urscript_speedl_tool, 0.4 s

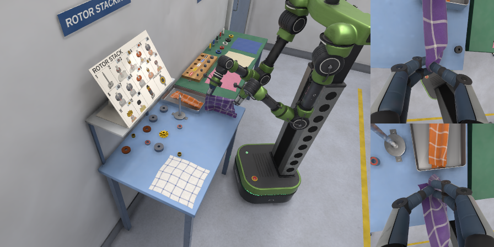R 179 981 1287, -21 96 20, 46 -9 89, 0, tips 0 -5 142, 12 6 144, -12 6 144. L 347 981 1206, -29 92 24, 46 -8 88, 0, tips 0 4 141, 12 -9 145, -12 -4 143. Base. Camera 1153, 2 70 71, 100 -2 0

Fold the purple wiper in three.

speedl(in_tool([-0.015, -0.073, 0.045, 0.00, 0.00, 0.00]), a=5) # right
rq_move(255) # right
set_thumb([0.000, 0.000, 0.000]) # right
set_index([0.000, 0.000, 0.000]) # right
set_middle([0.000, 0.000, 0.000]) # right
speedl(in_tool([-0.021, -0.074, 0.044, -0.01, -0.06, -0.01]), a=5) # left
rq_move(255) # left
set_thumb([0.000, 0.000, 0.000]) # left
set_index([0.000, 0.000, 0.000]) # left
set_middle([0.000, 0.000, 0.000]) # left
set_base([0.000, 0.000, 0.000])
